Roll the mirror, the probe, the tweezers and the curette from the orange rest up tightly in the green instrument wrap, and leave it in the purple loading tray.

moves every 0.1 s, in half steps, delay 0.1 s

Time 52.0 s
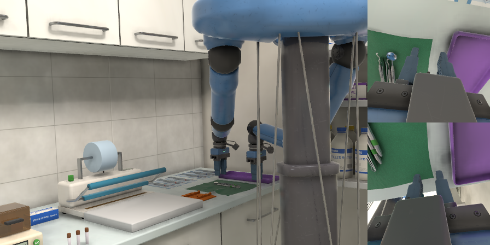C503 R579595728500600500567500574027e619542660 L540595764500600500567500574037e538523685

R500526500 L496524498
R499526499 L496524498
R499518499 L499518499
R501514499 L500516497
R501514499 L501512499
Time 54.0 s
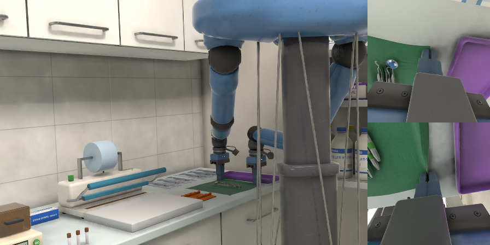C503 R579601728500600500567500574004e619542660 L540602763500600500567500574002e538522686

hold
L500502500500500500497
hold
hold
R496486493 L496482496
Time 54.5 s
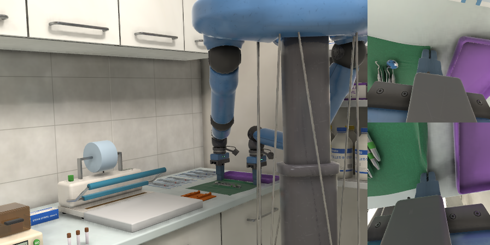C503 R579601729499600500567501574002e619542660 L540602763500600501567499574002e538522686

R488466484 L486464485
R467458465 L467458465
R451464444 L450464446
R445482437 L443482435
R444500440 L445500437
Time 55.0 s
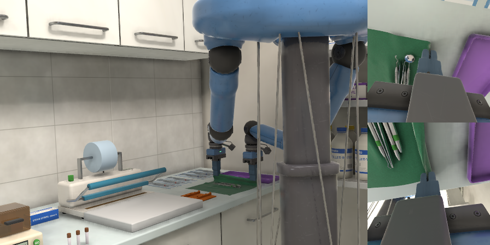C503 R573594721500600500567500574002e618544656 L533594757500600501568499574002e535533676

R457514453 L455516451
R470522468 L467524468
R478524476 L478526476
R484522482 L484522482
R491514490 L491512490
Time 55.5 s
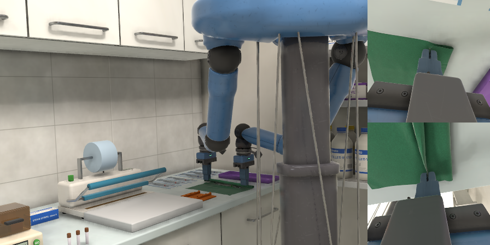C503 R561598709500600500567500574002e615546650 L522598744500600501567499574002e530542663

L496502496
hold
hold
R500500500500500500524 L500500500500500500524
hold
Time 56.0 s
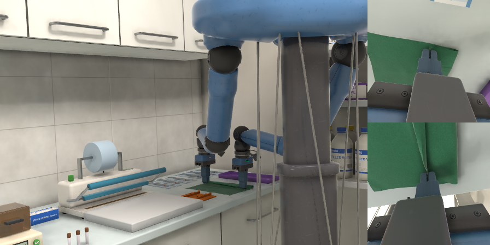C503 R560599708500600500567500574002e615546649 L521599743500600501567499574002e530542663

L500500500
hold
hold
hold
hold
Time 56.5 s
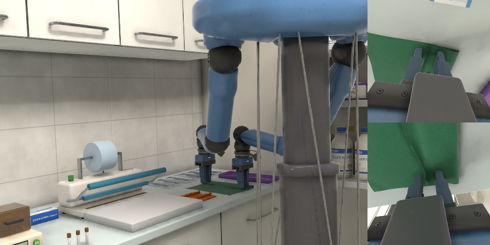C503 R560599708500600500567500574026e615546649 L521599743500600501567499574026e530542663

hold
R500498497 L499500499
R491500487 L491500487
R478500476 L480500475499498501500
R472498469 L472500469
R469496466 L469496466
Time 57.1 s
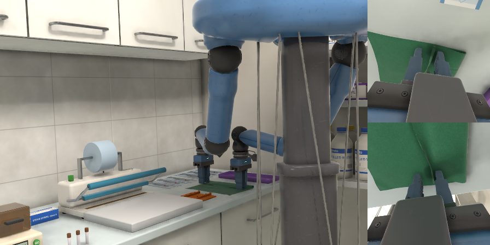C503 R557599705500600500567500574026e614546648 L518599739500600500567500574026e530543661

R465490459 L465490459
R458482452 L459484453
R453484449 L455484449
R451492447 L454490447
R462498456 L462498459
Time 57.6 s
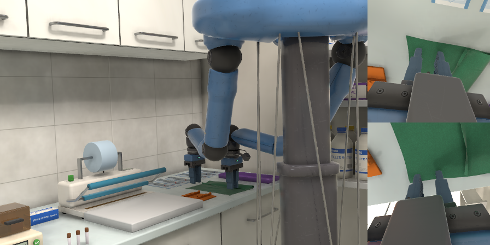C503 R546596692500600500567500574026e610546644 L507596727500600500567500574026e527548651

R473500471500500500500 L474500472
R488500487 L488500487497500500500
R497498497 L497500497
hold
hold
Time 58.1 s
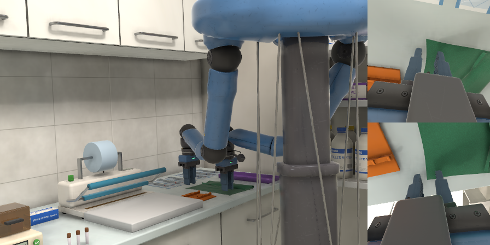C503 R541596686500600500567500574026e607545642 L502596722500600499567501574026e526550647

R500514503 L500512503
R500526506 L498526504503502500500
R498526504 L500528503
R499520501 L500520500
R500512500 L500510500
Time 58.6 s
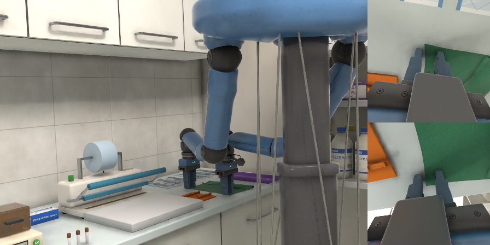C503 R541601687500600500567500574026e607545643 L502601723500600500568500574026e526550646

hold
hold
R500506500499500499492 L500504500500500500492
hold
R501504499500500500492 L500502500499500499492
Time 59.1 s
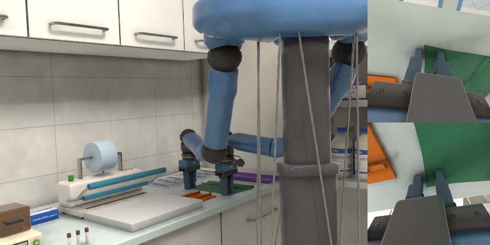C503 R541601687500600500567500574026e607544643 L502602723500600501568499574022e526550646

L500502500499500499492
L500502500499500501492
R501504499500500500492 L499502499499500501494
L499502499500500500496
L499504499500500500497
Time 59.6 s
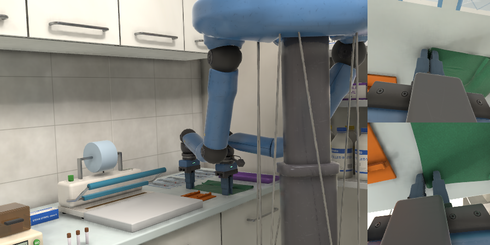C503 R541601687500600501567499574018e607545643 L502602723500600500568500574004e526550647

hold
R501506499497500500496 L500502500500500500497
hold
R501506499500500500497
hold
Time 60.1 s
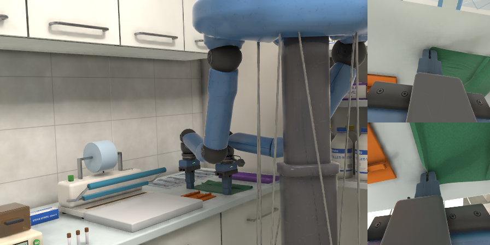C503 R541601688500600500567500574002e607545643 L502602722500600501568499574002e526550646

hold
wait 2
R507486505 L504484507
R515466513 L512464516
R528450531500500497500 L528448531501498499500
R545444546503500494500 L545442546504500496500
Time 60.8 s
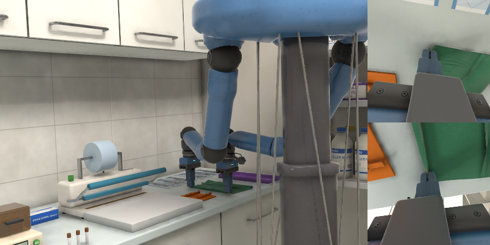C503 R542598689500600500567500574002e608545643 L503598724500600501568499574002e526549648

R556446557509500492500 L554446559507500493500
R564454566513500488500 L562456568512500489500
R568466571516500482500 L566466572518500484500
R568478574519500480500 L568476574521500481500
R568492574518500484500 L568492574518500484500
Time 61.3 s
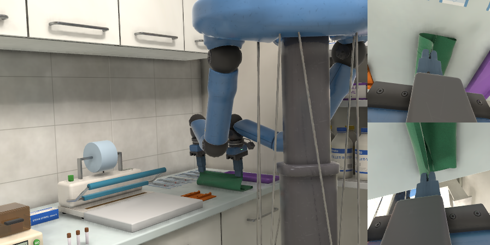C503 R559584708511599511566485573002e611544649 L521584743510599511566485573002e528544660

R568504571513500488500 L566504572513500488500
R560516562509500492500 L558514563509500492500
R549526550 L547524551507500496500
R537534537 L537534540503500500500
R524540526499500501500 L526538528499500501500
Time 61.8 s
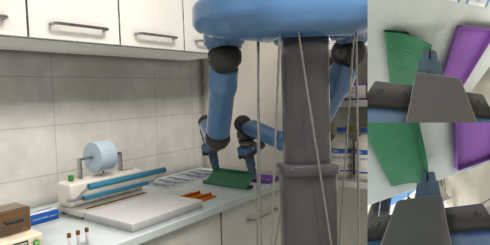C503 R574587724518596519565473571002e615544652 L536587759518596520565473571002e531539668

R514536515494500505500 L515534516496500504500
R505526506493500507500 L504526507494500508500
R503514500495500507500 L500514500
R501504499
R500498497500500500500 L499500499500500500500
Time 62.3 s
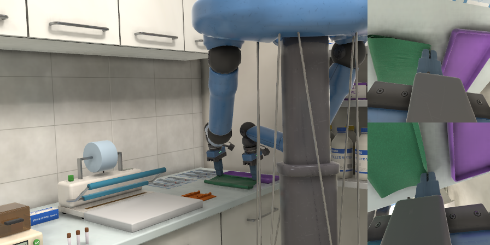C503 R578595728514598515566479572002e617544654 L539595763514598516566479572002e534535674

hold
hold
R500500500500500500540 L500500500500500500540
R500500500500500500540 L500500500500500500540
R501500499500500500540 L500500500500500500540
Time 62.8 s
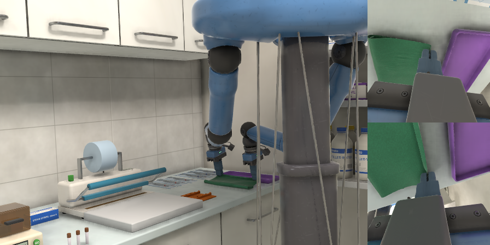C503 R578595728514598515566480572002e617544654 L539595763514598516566479572002e534535674

R501500499500500500540 L500500500500500500540
R500500500500500500540 L501498499500500500539
R500500500500500500532
hold
hold
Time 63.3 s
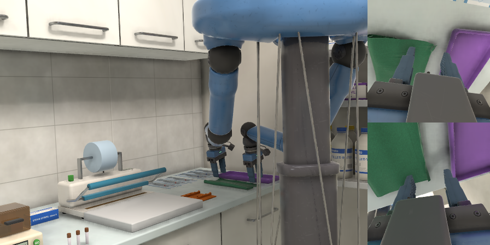C503 R578595727514598515566480572061e617544654 L539595763514598515566479572056e534535674

hold
hold
R497498497 L497498497
R488490487497500500500 L485490487497500503500
R476484471493500504500 L471484472493500507500
R458492449487500512500 L454492456485500514500
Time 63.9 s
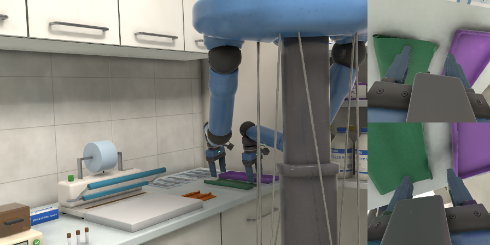C503 R576594726513598514566481573064e617544654 L537593761513598514566481573064e533535673

R449506436481500518500 L441504445481500518500
R456508446482502516500 L447508451484500515500
R468506462488500511500 L463506466488500511500
R484504480494500505500 L482504484493500507500
hold
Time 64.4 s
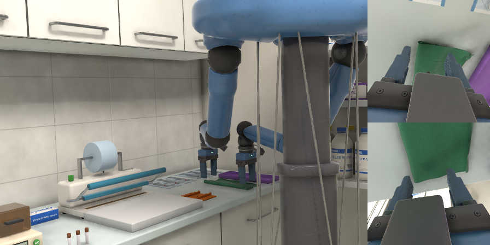C503 R565595712501600501567499574064e616545651 L525594749501600501567499574064e531538669

hold
hold
R502510496499500501500 L501510504
R502522493 L501522510
R502524493 L502524509
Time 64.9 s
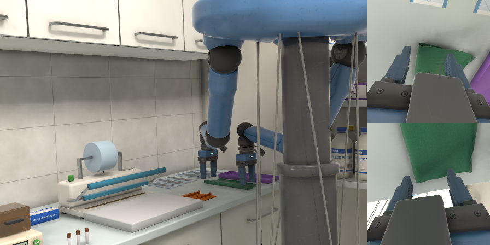C503 R566597711500600500568500574064e617546651 L525597750500600500567500574064e531537671

R500520497500498500500 L501520504
R500518500 L501520501
R500516500 L500518500
R501510499
L500502500
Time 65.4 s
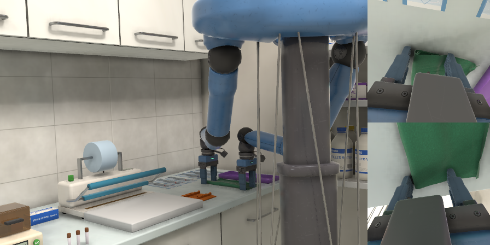C503 R566601711500600500567500574064e617546650 L525602751500600500567500574064e531536671

L500502500
hold
R500502500499500501492 L500502500500500500492
hold
R500504500500500500492 L500502500499500501492
hold
R500502497499500501492
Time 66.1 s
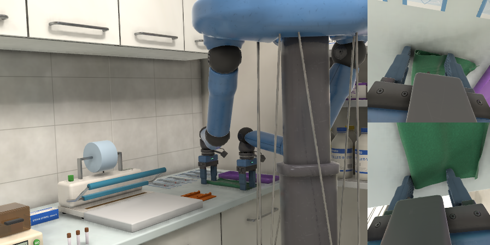C503 R566601711500600500567500574056e617546650 L525602751500600500567500574063e531536671

L499502499500500500492
R500504500499500501492
L499502499500500500492
R499504499500500500492
L500502500499500501492
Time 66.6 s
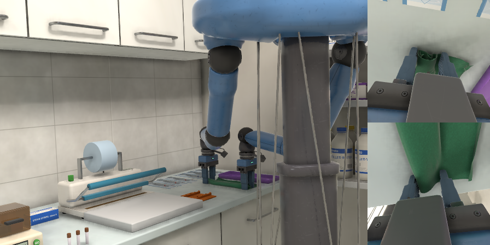C503 R566601711500600500567500574040e617546650 L525602751500600501567500574040e531537671

R499504499499500501492
L499502501500500500492
R501504499499500499492
L499502499500500500492
R499504499499500501493
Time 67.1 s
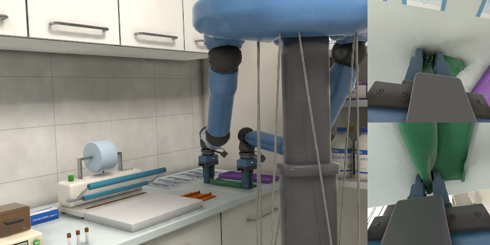C503 R566601711500600500567500574017e617546650 L525602751500600500567500574024e531537671

L499502501499500501493
R501504499500500500496
L500502500500500500496
R501504499499500499497
hold
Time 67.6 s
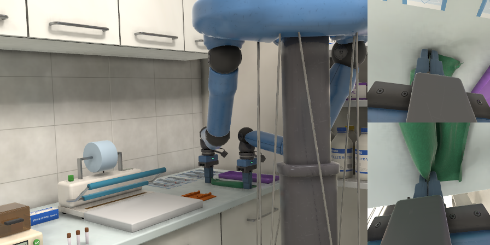C503 R566601711499600501567500574006e617546650 L525602751500600500567500574006e531536671

hold
L499502501500500500497
hold
hold
hold
R504482502 L499480501499498501500
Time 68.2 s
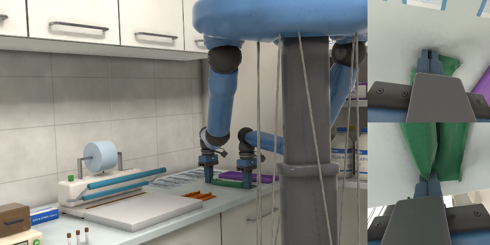C503 R566601711500600500567500574006e617546650 L525602751500600500568500574005e531536671

R507460505499498499500 L499458501499496501500
R508442509500496500500 L501440504501496499500
R509434510501496499500 L504434504501496499500
R514432515503498497500 L509432510503498497500
R520440522506500495500 L516438520506500495500
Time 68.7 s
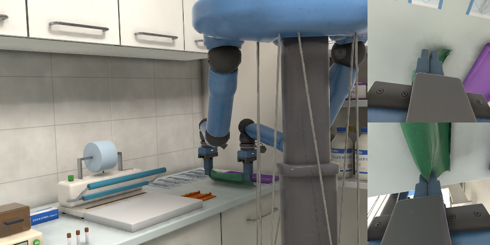C503 R567590713500600501565500576006e617545651 L525590752501600501565499576005e531536671

R531470539512500489500 L530468538512500489500
R542502554516500485500 L542500554516500485500
R549522559519500482500 L549522559520500484500
R549530559522500480500 L549528559523500481500
R546526553525500480500 L545524551525500480500
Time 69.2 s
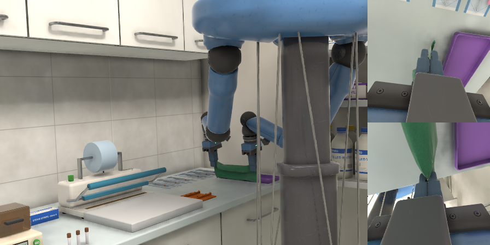C503 R577585725511599512564484575006e617544655 L534584763511599512564483575005e532533676

R541516547526500478500 L539514545526500478500
R538510541528500477500 L535510541528500477500
R535508538528500477500 L532508538528500477500
R532508538528498477500 L530508535528500477500
R531510537526498478500 L528512534525500477500
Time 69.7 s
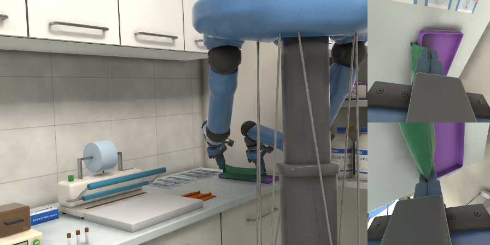C503 R588589738530589535558454567005e618545653 L545589776530589535558454567005e532533675

R528520531522500483500 L526522531522500480500
R524528526516500485500 L524528526519500485500
R524524526510500491500 L524524526512500492500
R524514529507500496500 L524514526504500496500
R523508528 L523508525501500499500
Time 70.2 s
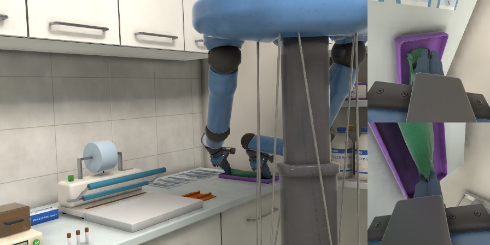C503 R596595747543575550549434557005e618545653 L553595784543575550549434557005e532532677

R522504524 L520504522
R514500512 L512500513
R504498502
hold
hold
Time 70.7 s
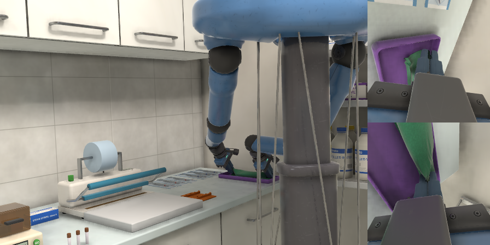C503 R600596752543575551549433557005e619544656 L557596789543575550549433557005e534525684

hold
hold
hold
R496502496 L495502494
R492504488500498500500 L488504487500498500500
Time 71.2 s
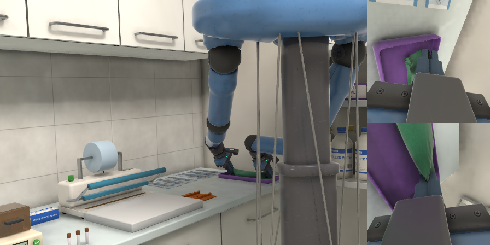C503 R600596752543575551549433557005e619544656 L557596789543575550549433557005e534525684

R491506487 L488504484501496499500
R492504488500498500500 L489502485
L495502491
hold
hold
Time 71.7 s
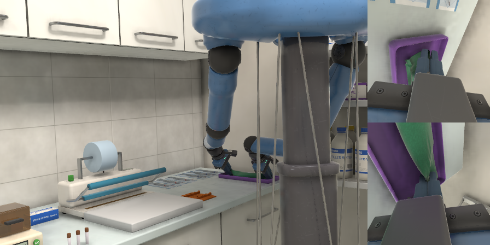C503 R598597749542575551548434557005e619545654 L554597785543574552547433557005e533530679

hold
hold
L499498499
hold
R500500500500500500515 L500498500500500500515
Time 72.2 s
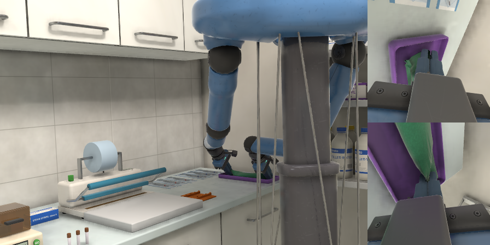C503 R598597749542575551548434557005e619545654 L554597786543574551547433557005e533530679

R500500500
hold
hold
hold
hold
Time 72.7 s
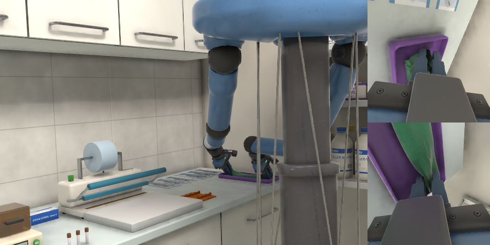C503 R598597750542575551548434557020e619545654 L554597786543574551547433557018e533530679

hold
R499498499 L499498499
R499494496 L497496497
R499494496 L499494496
R497492497 L497492494
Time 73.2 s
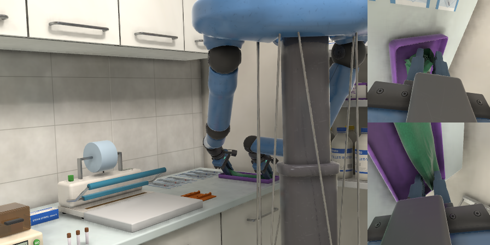C503 R598597749542575551548434557020e619545654 L554596785543574551547433557020e533530679

R495488494 L495490491
R492484488 L491484490
R487476482 L486474485
R481468477 L481468477499500501500
R479464471497500503500 L477464472497498503500
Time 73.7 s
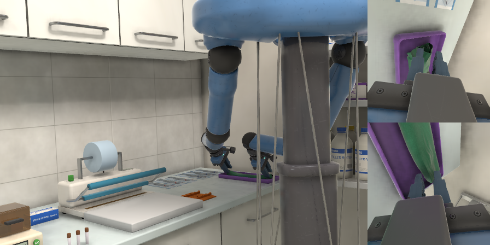C503 R595591745542575551548434558020e618546651 L551591781543575551548433557020e532536672

R476462468493500504500 L476462468494500505500
R468458462490500507500 L470458462490500509500
R465454459488500511500 L465456459487500509500
R472462466490500509500 L470464465488500508500
R481476477491500505500 L480476475493500507500
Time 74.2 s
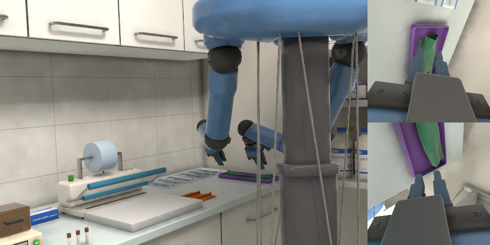C503 R587581736537581545552442563020e617546650 L543580772537581545551441562020e530540667

R489488488 L491488490496500504500
L499496499
hold
L500500500
hold
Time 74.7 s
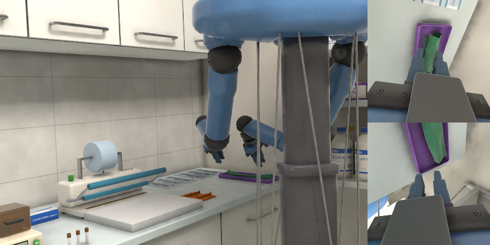C503 R585578734536583543553444564020e616546650 L541578770535583543553444564020e530540666

hold
hold
hold
hold
hold
hold
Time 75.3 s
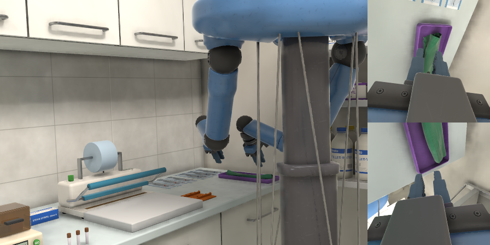C503 R585578734536583543553444564020e616546650 L541578770535583543553444564020e530540666

hold
hold
hold
hold
hold
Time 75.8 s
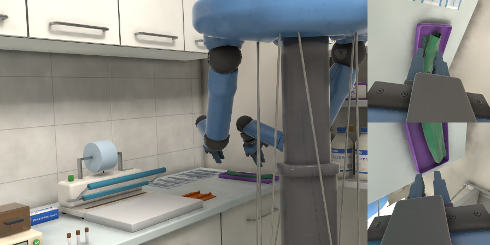C503 R585578734536583543553444564020e616546650 L541578770535583543553444564020e530540666

done
